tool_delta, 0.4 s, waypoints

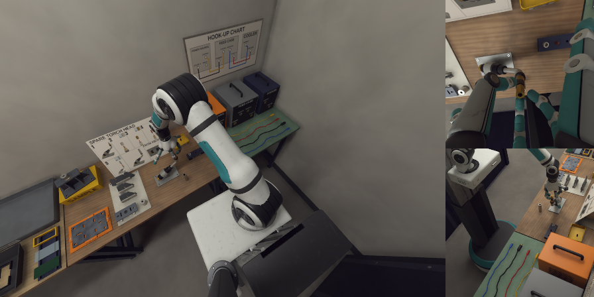R -305 785 497, 0 100 -1, 87 0 -49, 29, tips 0 -22 146, 113 -37 129, 13 19 147, -13 19 147, -113 -37 129. Base. Camera 1006, 0 83 56, 100 0 0

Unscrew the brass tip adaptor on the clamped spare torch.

R501500501500500500491t500504500i501500499m497496500r503495500l500500500 B500500500
